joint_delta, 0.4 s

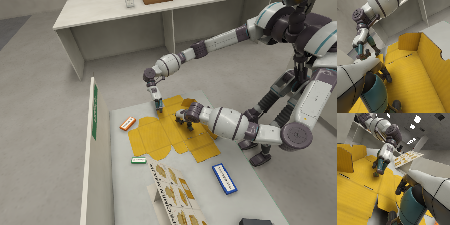R joints 89 32 -60 55 117 -69 -79, 881 -159 33, 4 31 -95, 11 94 31, 31, tips 24 22 134, 24 93 135, 8 55 93. L joints 86 32 -67 86 79 -58 -27, 776 8 3, 1 -1 -100, -33 94 -1, 36, tips 27 -17 133, 24 -93 135, 8 -54 93. Torso joints 430. Base. Camera 1061 720 904, -19 -68 -71, -94 34 -8

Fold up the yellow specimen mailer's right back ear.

R539491456534465515574496t502504498m500500500 L494494493485494504494511t502504500i497486505m500500500 T499 B500500500
